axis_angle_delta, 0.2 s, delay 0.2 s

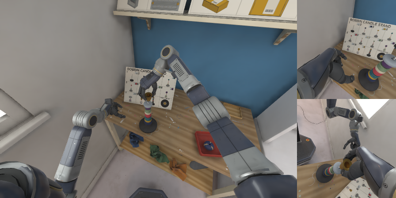R 554 52 292, 0 0 -100, -48 88 0, 29, tips 15 24 124, 24 68 126, 6 68 125, -10 42 56, -22 42 51. L 511 207 196, 30 -57 -76, -88 -48 0, 43, tips 16 -7 125, 15 -87 126, 6 -44 74, -10 -42 64, -21 -38 59. Base. Camera 116 10 706, 71 7 -70, 10 -100 0

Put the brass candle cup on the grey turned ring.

right position: 0.1 0.4 -0.8; rotation: 0.61 -0.77 -0.21 0.3; gripper: 1.4; thumb: 0.0 1.1 -0.2; index: -0.1 -0.7 -0.2; middle: -0.1 -0.6 -0.2; ring: -0.1 0.1 0.0; little: 0.1 -0.1 0.1
left position: 0.0 0.0 0.0; rotation: 0.78 0.41 0.47 0.3; gripper: 4.3; thumb: 0.0 0.0 0.0; index: 0.0 -0.1 0.0; middle: 0.0 0.0 0.0; ring: 0.0 0.2 0.2; little: 0.0 0.0 0.0
base: 0.0 0.0 0.0
